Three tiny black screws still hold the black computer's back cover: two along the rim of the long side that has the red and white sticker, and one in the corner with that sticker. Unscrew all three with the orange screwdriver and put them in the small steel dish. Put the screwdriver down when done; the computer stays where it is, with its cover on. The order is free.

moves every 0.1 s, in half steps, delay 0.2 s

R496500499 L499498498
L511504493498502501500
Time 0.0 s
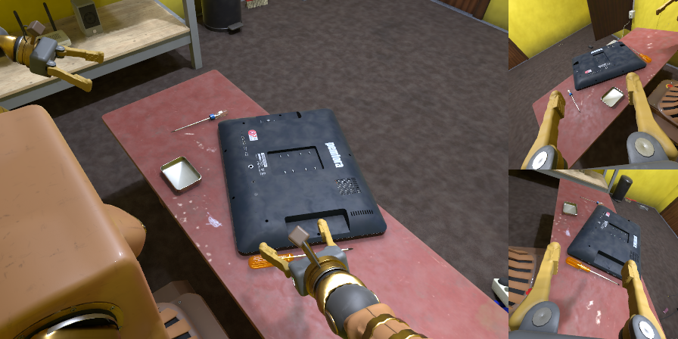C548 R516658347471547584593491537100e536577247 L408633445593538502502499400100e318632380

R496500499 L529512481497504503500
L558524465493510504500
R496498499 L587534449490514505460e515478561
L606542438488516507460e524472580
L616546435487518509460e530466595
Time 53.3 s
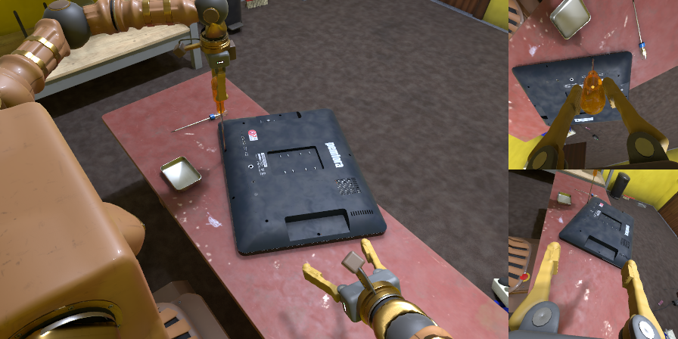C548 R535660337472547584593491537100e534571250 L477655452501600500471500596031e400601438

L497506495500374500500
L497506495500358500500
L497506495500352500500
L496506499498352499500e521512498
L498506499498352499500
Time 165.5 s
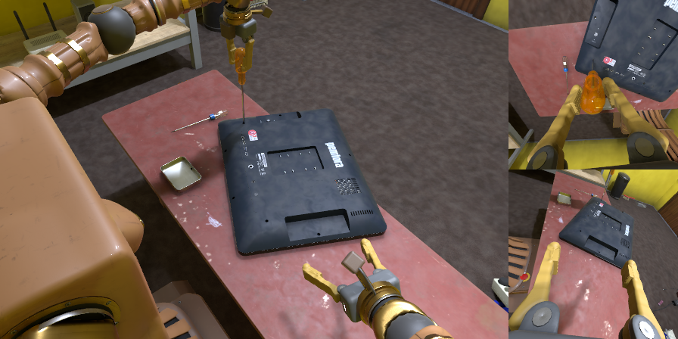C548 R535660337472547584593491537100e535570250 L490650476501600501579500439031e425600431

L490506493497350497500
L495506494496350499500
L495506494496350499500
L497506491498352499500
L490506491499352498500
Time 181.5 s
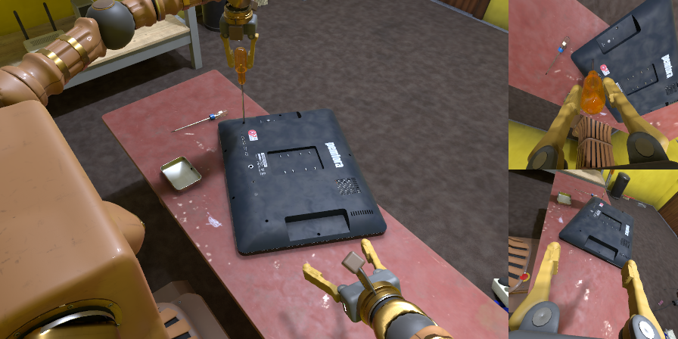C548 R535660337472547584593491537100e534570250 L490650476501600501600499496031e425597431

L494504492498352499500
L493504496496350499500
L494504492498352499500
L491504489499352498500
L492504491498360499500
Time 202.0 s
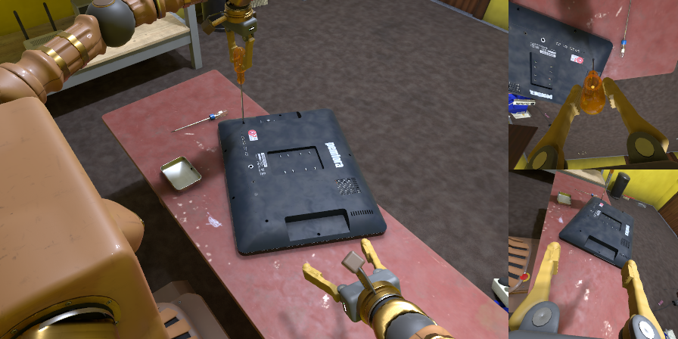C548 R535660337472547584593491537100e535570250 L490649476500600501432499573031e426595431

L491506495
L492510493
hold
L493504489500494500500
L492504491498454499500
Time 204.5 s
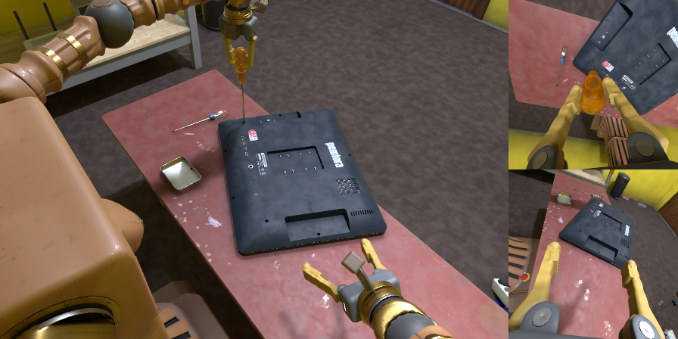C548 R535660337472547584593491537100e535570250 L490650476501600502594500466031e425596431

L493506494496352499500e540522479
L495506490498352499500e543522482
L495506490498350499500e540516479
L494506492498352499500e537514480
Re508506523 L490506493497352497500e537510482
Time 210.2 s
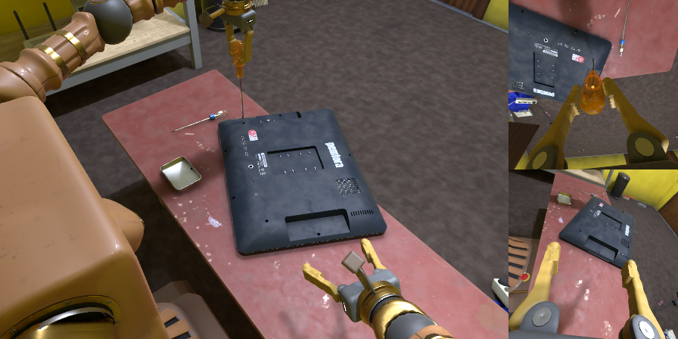C548 R535660337472547584593491537100e535570250 L490644476501600501432500573031e425594431

L493518494
L493512494
L494508492
L492510491
L492508491
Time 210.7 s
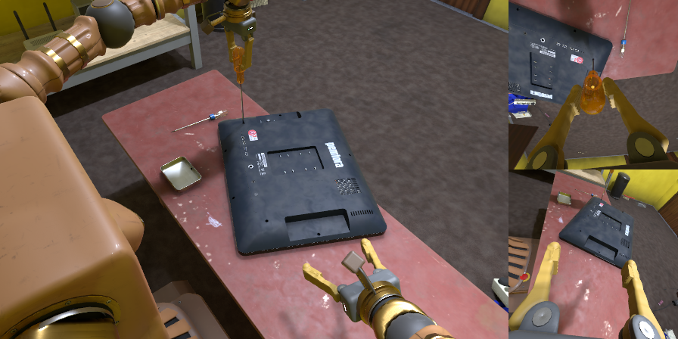C548 R535660337472547584593491537100e535570250 L490649476501600501432500573031e425596431

L492504491500492500500
L493504494498454499500
L494504492498410499500
L494504492498374499500
L491504489499358498500
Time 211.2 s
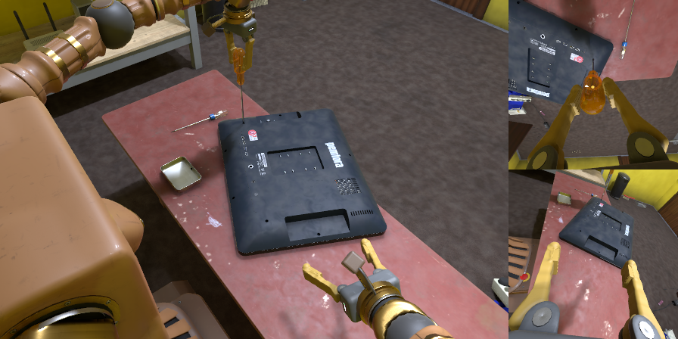C548 R535660337472547584593491537100e535570250 L490650476501600501424500564031e425597431

L490504491499354498500
L492504491499352498500
L496504493498352499500
L496504493498352499500
L492504491499352498500
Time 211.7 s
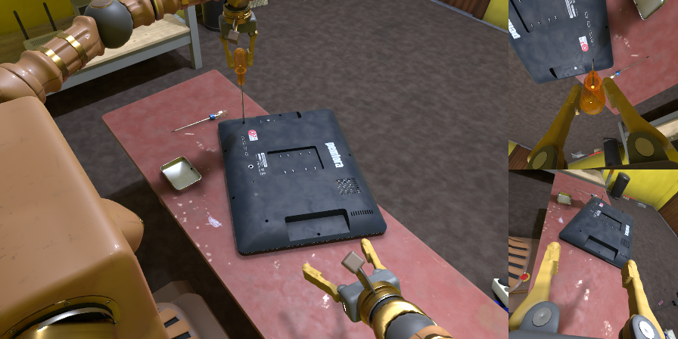C548 R535660337472547584593491537100e535570250 L490650476501600501404502471031e424597431

L492504491499352498500
L490504491499352498500
L492504491499352498500
L490504491499352498500
L490504493497352497500
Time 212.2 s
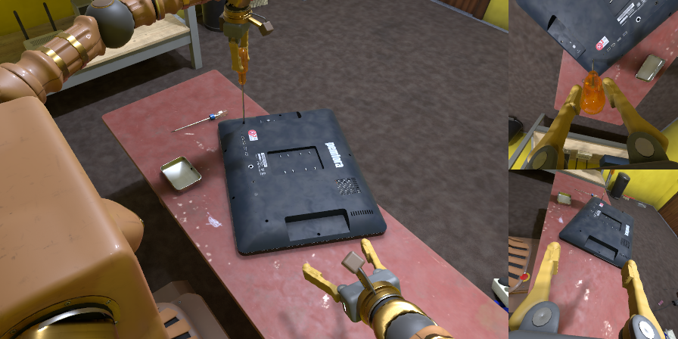C548 R535660337472547584593491537100e535570250 L490650476501600501476502403031e425596431

L493504494496352499500e542520477
L493504494496352499500
L495504490498352499500
L495504490498350499500
L493506489499350498500
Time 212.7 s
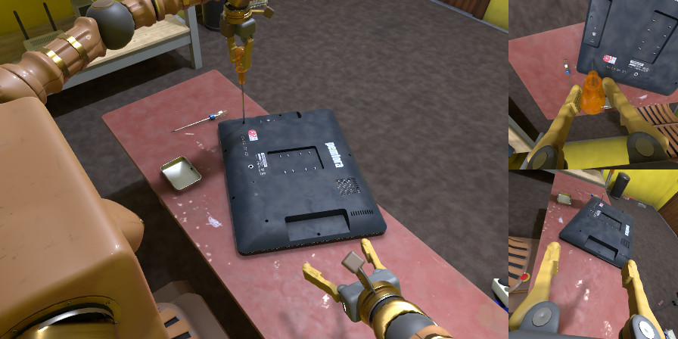C548 R535660337472547584593491537100e535570250 L490650476501600501572500431031e425597431

L490506493497352497500
L493506489499352498500
L492506493497352497500
L497506491498352499500
L496506493498352499500
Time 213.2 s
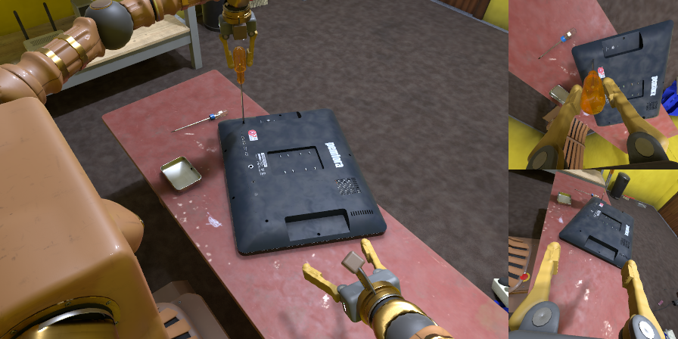C548 R535660337472547584593491537100e535570250 L490650476501600501596498528031e424597432

L496506493498352499500
L492506491499352498500
L492506491499352498500
L492506491499360498500
L490506491499398498500
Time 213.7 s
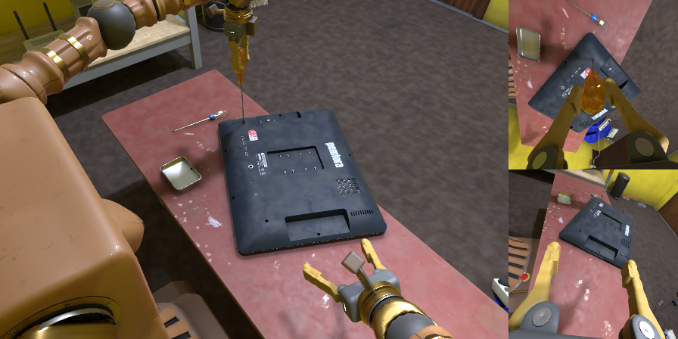C548 R535660337472547584593491537100e535570250 L490650476501600501524498597031e426597431

L493506494498442499500
hold
hold
hold
hold
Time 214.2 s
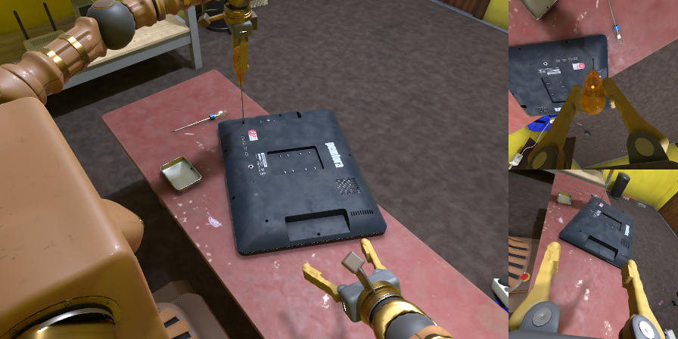C548 R535660337472547584593491537100e535570250 L490650476501600501470499595031e426597431

hold
hold
L492500491e529516481
Re502512521 L492492491e530514484
L492484491
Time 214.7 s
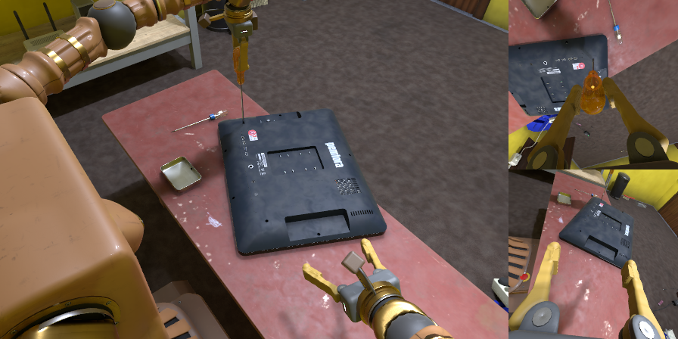C548 R535660337472547584593491537100e535570250 L490650476501600501469499595031e426597431

L491476489
L493466489
L493466489
L492476491
hold
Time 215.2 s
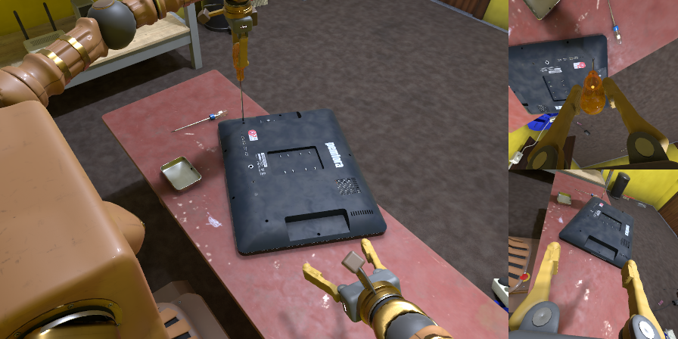C548 R535660337472547584593491537100e534570250 L490646476501600501469500595031e426597431

L492494491
hold
hold
hold
L492498491500546500500
L491498487502592501500
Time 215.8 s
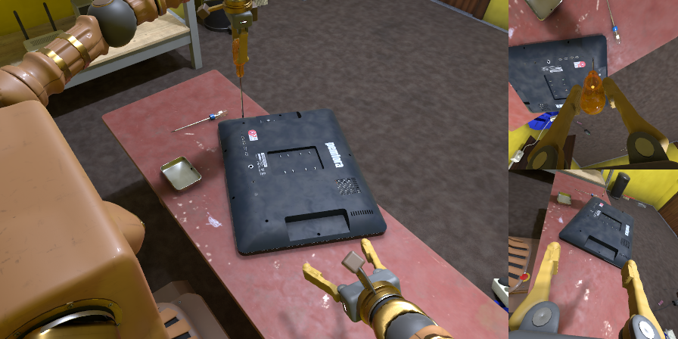C548 R535660337472547584593491537100e534570250 L490644476501600501469500595031e427595430

L491498489502630501500
L490500491502642501500
L492500493500646500500
L493500489502646501500
L493498489502646501500
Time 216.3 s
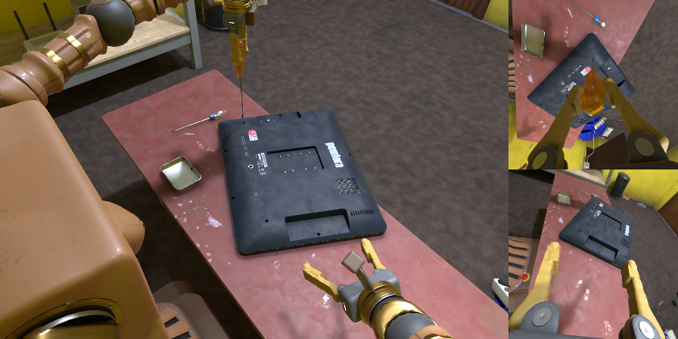C548 R535660337472547584593491537100e534570250 L490644476501600501538499592031e426595431

L492498491502646501500
L492498491502646501500
L492498491502648501500
L492498491502648501500
L494498492501648502500
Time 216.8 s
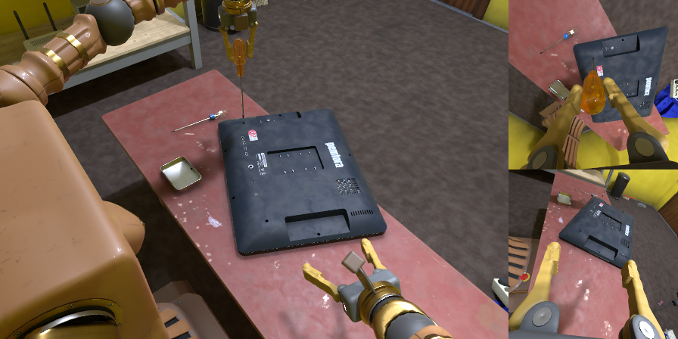C548 R535660337472547584593491537100e534570250 L490644476501600501599499514031e425595431

L494498492501646502500
L492498493502646501500
L492498491502646501500
L492498491502646501500
L492498491502648501500
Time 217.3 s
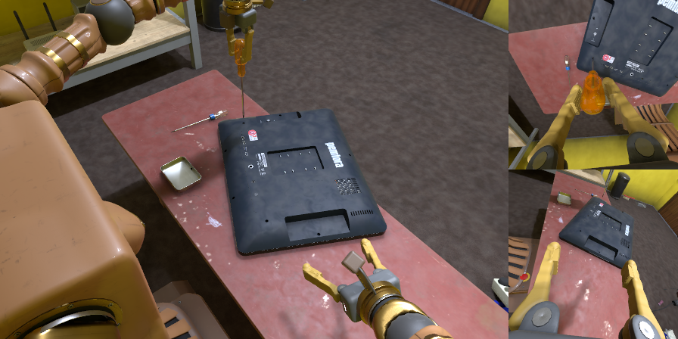C548 R535660337472547584593491537100e534570250 L490644476501600501562500421031e426594431

L494498492501648502500
L494500492501648502500
L495498490501646502500
L490498491502646501500
L491498495500646500500
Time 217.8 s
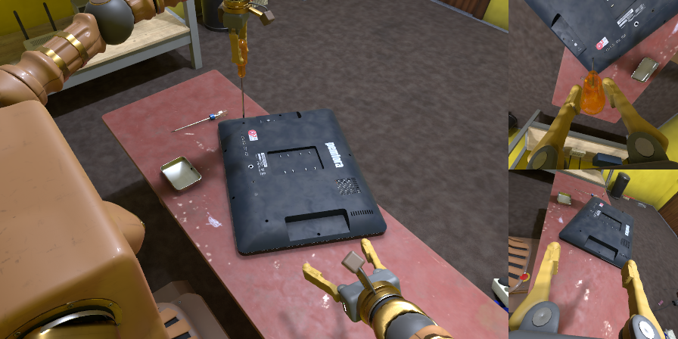C548 R535660337472547584593491537100e534570250 L490644476501600501463501407031e425594431

L491498495500648500500
L496498493501648502500
L492498491502648501500
L492498491502646501500
L490500491502646501500
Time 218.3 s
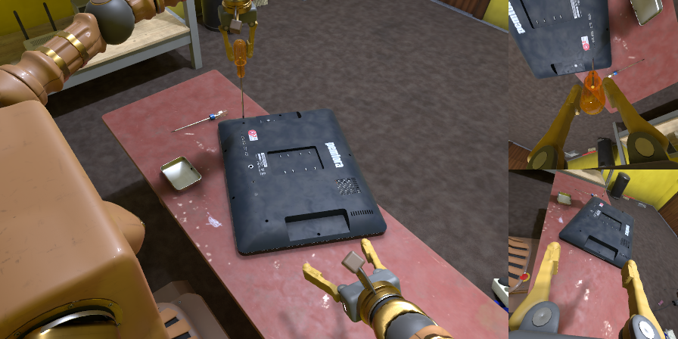C548 R535660337472547584593491537100e534570250 L490644476501600501401501486031e426594430

L492500491502640501500
L493498489502602501500
hold
hold
hold
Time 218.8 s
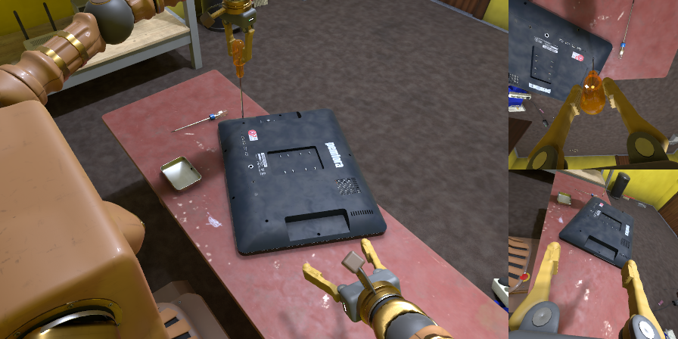C548 R535660337472547584593491537100e534570250 L490644476501600501429500570031e425594431

hold
hold
L493510494
L495522494
L495528494
L493526494
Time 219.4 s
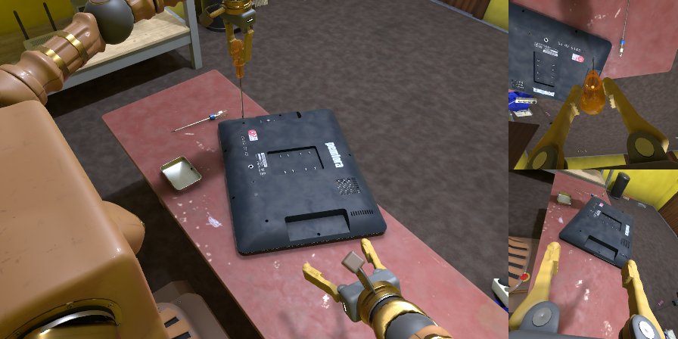C548 R535660337472547584593491537100e534570250 L490644476501600501432500573031e425594431

L492518491
L492512491
L492508491
L492508491500502500500
L492508491
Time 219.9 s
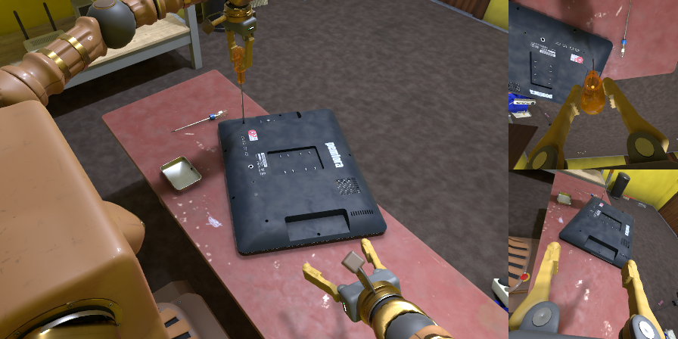C548 R535660337472547584593491537100e534570250 L490649477501600501432500573031e426596431

L491504489500494500500
L493504489500454500500e527520487
Re504510520 L489504486501408498500e527520487
L491504489499372498500
L490504491497358497500
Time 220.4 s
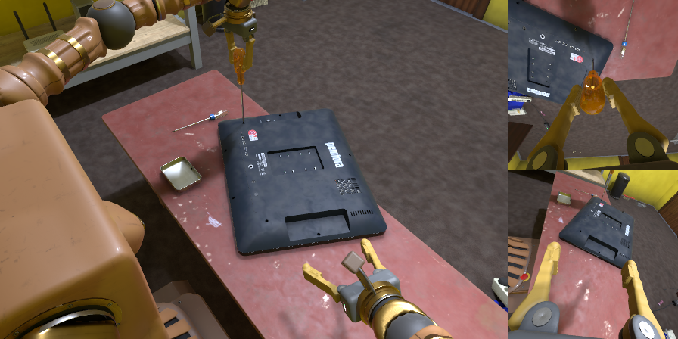C548 R535660337471547584593491537100e534570250 L490650476501600501424500565031e426597431

L492504493497354497500
L492504493497352497500
L492504491499352498500
L492504491499352498500
L496504493498352499500
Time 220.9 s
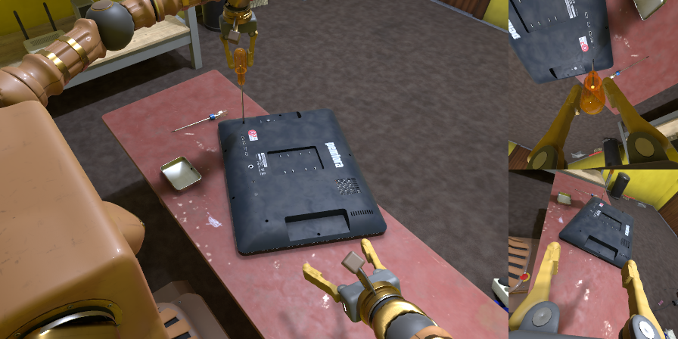C548 R535660337472547584593491537100e534570250 L490650476501600501404502471031e425598431

L496504493498352499500
L496504493498352499500
L490504491499352498500
L490504491499352498500
L489504495497352497500
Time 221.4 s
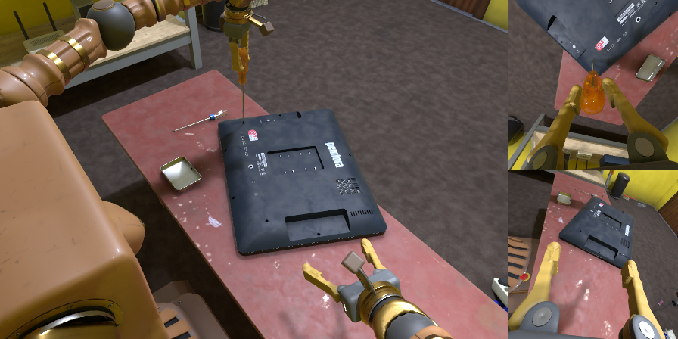C548 R535660337472547584593491537100e534570250 L490650476501600501476502403031e425597431

L493504496496352499500
L493504494496352499500
L495504490498352499500
L491504489499352498500
L491504489499350498500
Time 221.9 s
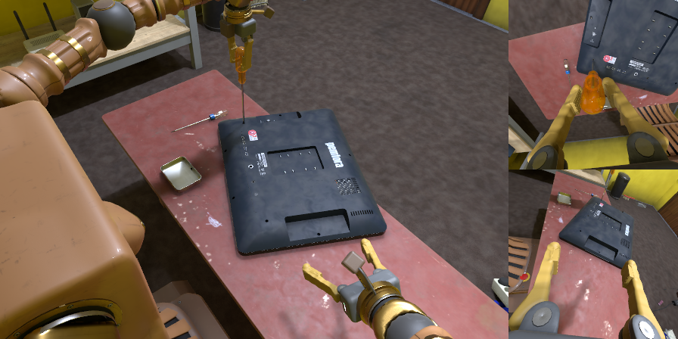C548 R535660337472547584593491537100e534570250 L490650476501600501572500431031e425597431

L493504489499350498500
L490504491497352497500
L493504494496352499500
L492504493497352497500e543518484
L496504493498352499500e540520477
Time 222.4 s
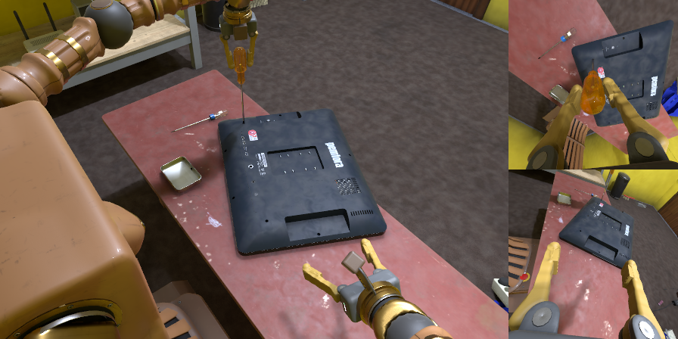C548 R535660337472547584593491537100e534570250 L490650476501600502596498528031e424597431

L494504492498352499500
L490504491499352498500
L491504489499352498500
L491504489499360498500
L493504494496398499500
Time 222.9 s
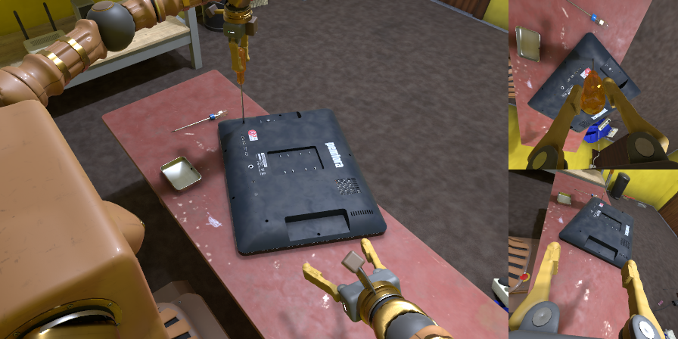C548 R535660337471547584593491537100e534570250 L490650476501600502524498597031e425598431

hold
L492504491498478499500
hold
hold
hold
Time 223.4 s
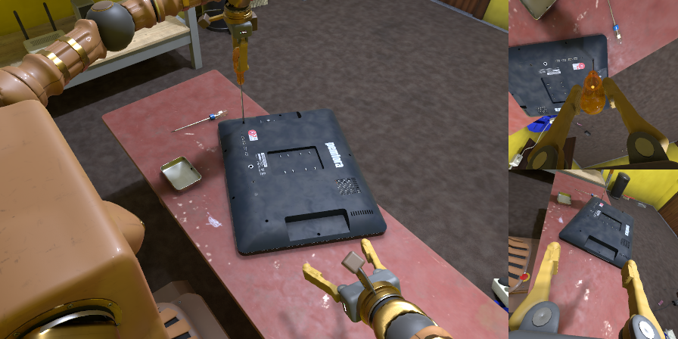C548 R535660337472547584593491537100e534570250 L490650476501600502470499595031e425598431

hold
L494498492e547514477
L494492492
L492484491
L492474491
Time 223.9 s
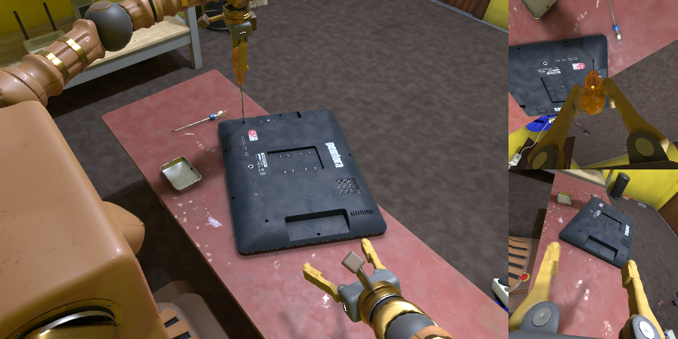C548 R535660337472547584593491537100e534571250 L490650476501600502469499595031e424598432

L492468491
L494468492
L492474491
L492486491
hold
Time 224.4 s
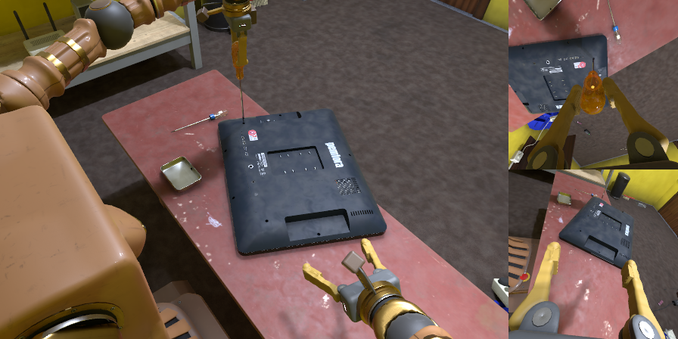C548 R535660337472547584593491537100e533571249 L490645476501600501469499595031e424597431

hold
L491496487499516502500
L480494482498532501500
L469494464498544501500
L452496444500548500500
L438500423500550500500
